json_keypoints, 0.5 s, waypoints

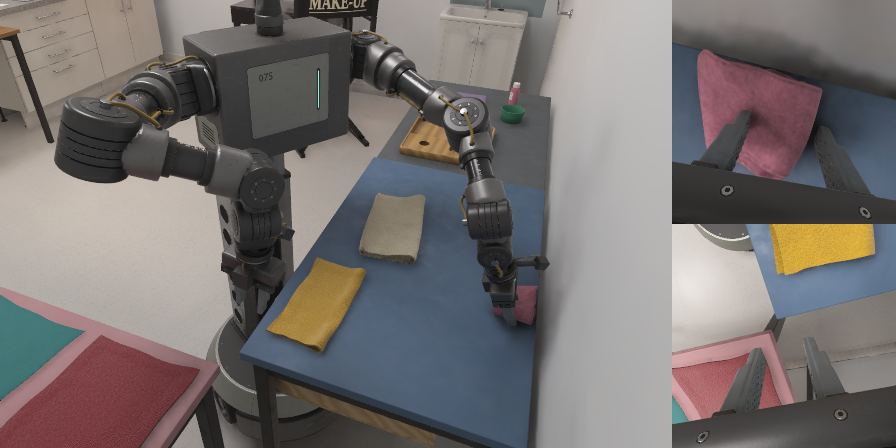R 436 -288 979, -11 -7 -99, 86 48 -14, 38. L 678 259 844, 21 36 -91, 58 -79 -18, 63. Base. Camera 1080 -565 1668, -65 48 -59, 59 81 2
{"right": {"points": [450.3, -279.1, 1097.6, 411.4, -301.7, 982.6, 461.6, -273.6, 974.7]}, "left": {"points": [652.8, 215.8, 953.6, 701.8, 225.8, 836.9, 653.5, 291.5, 851.7]}, "base": [0.0, 0.0, 0.000]}

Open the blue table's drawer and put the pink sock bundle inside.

{"right": {"points": [450.9, -278.9, 1097.7, 411.9, -301.5, 982.7, 462.1, -273.4, 974.8]}, "left": {"points": [647.2, 225.0, 945.6, 680.9, 254.5, 832.1, 655.8, 288.8, 842.0]}}
